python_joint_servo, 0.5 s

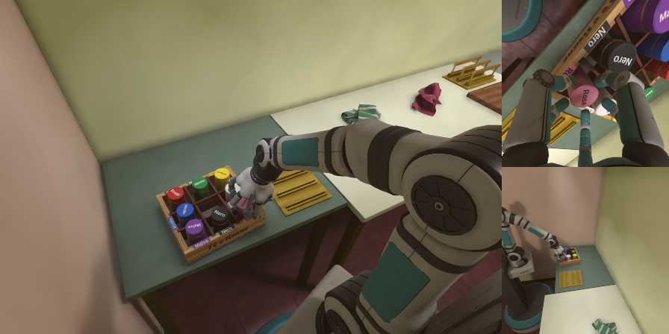R joints 17 -6 136 17 34 -6, 464 -79 115, 33 7 -94, 87 -40 27, 58, tips 0 -37 146, 34 -12 146, 22 29 147, -21 29 147, -35 -12 147. Torso joints 520. Base. Camera 87 282 786, 49 -50 -71, -70 -71 1
arm.servo_j([0.291, -0.110, 2.378, 0.288, 0.591, -0.101])
arm.gripper.move(0.058)
arm.move_thumb(0.000, -0.037, 0.146)
arm.move_index(0.034, -0.012, 0.146)
arm.move_middle(0.022, 0.029, 0.147)
arm.move_ring(-0.021, 0.029, 0.147)
arm.move_little(-0.035, -0.012, 0.147)
torso.move(0.520)
base.move(0.000, 0.000, 0.000)

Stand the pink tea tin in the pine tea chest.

arm.servo_j([0.290, -0.242, 2.252, 0.214, 0.841, -0.004])
arm.gripper.move(0.060)
arm.move_thumb(0.000, -0.038, 0.146)
arm.move_index(0.036, -0.012, 0.146)
arm.move_middle(0.023, 0.030, 0.147)
arm.move_ring(-0.022, 0.030, 0.147)
